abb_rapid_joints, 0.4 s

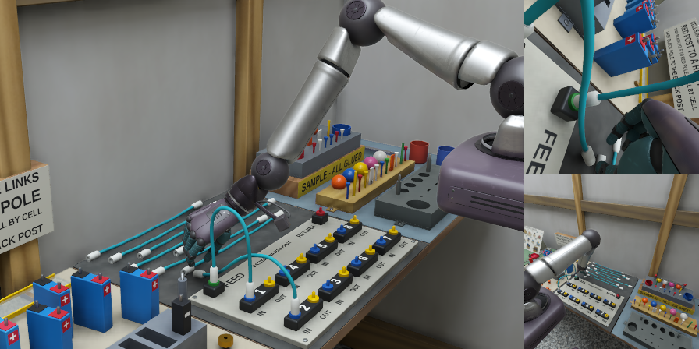R joints 10 77 33 90 -9 -15 -84, 600 209 51, 42 -12 -90, 28 96 1, 12, tips 15 27 125, 15 66 125, 6 43 74, -10 40 66, -21 39 60. Torso joints 887. Base. Camera -197 1218 714, 51 -79 -35, -83 -55 3
MoveAbsJ [9.9,77.2,33.3,90.3,-8.7,-15.0,-83.9], vmax, fine, tool0;
g_MoveTo 12.2;
Set_thumb [15.0,27.4,124.6];
Set_index [15.1,65.8,125.2];
Set_middle [6.4,43.4,74.2];
Set_ring [-9.5,40.0,66.2];
Set_little [-21.2,39.2,59.7];
Set_torso [886.6];
Set_base [0.0,0.0,0.0];

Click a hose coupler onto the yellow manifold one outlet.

MoveAbsJ [8.6,81.9,32.0,89.2,-8.0,-22.1,-86.6], vmax, fine, tool0;
g_MoveTo 12.4;
Set_thumb [15.2,27.7,124.7];
Set_index [15.2,65.5,125.4];
Set_middle [6.3,43.2,73.4];
Set_ring [-9.6,40.0,66.2];
Set_little [-21.1,39.2,59.8];
Set_torso [887.5];
Set_base [0.1,0.1,0.0];
